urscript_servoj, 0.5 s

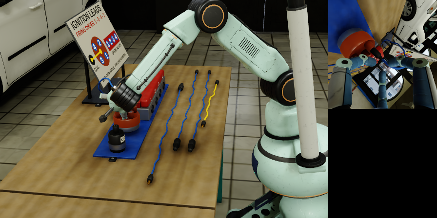R joints -28 31 95 -72 78 125, 534 35 147, 36 -83 -43, 32 -33 89, 28, tips 0 -24 133, 19 11 132, -18 11 132. Torso joints 211. Base. Camera 108 1418 770, 17 -89 -42, -98 -17 -3
servoj([-0.4804, 0.5421, 1.6644, -1.2632, 1.3563, 2.1833])
rq_move(204)
set_thumb([0.000, -0.024, 0.133])
set_index([0.019, 0.011, 0.132])
set_middle([-0.018, 0.011, 0.132])
set_torso([0.211])
set_base([0.000, 0.000, 0.0000])

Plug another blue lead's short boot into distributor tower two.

servoj([-0.5711, 0.3352, 1.6554, -0.9060, 1.4103, 2.0291])
rq_move(207)
set_thumb([0.000, -0.021, 0.132])
set_middle([-0.019, 0.011, 0.133])
set_base([0.000, 0.000, 0.0002])
